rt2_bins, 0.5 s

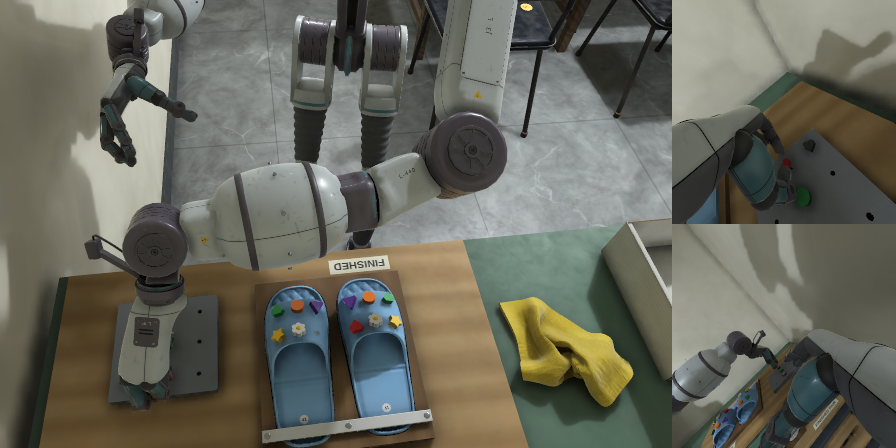R 333 -327 160, 54 81 -25, 84 -53 9, 119, tips 21 -14 152, 30 130 154, 6 130 155. L 742 -229 55, -2 0 -100, -100 -4 2, 12, tips 24 -35 134, 26 -81 136, 9 -54 93. Base. Camera 979 39 875, -56 -2 -83, -10 99 4

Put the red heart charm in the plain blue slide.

0 128 128 128 128 128 128 0 128 128 128 128 128 128 128 128 128 131 131 117 128 128 126 229 128 128 128 128 128 128 128 128 128 128 128 128
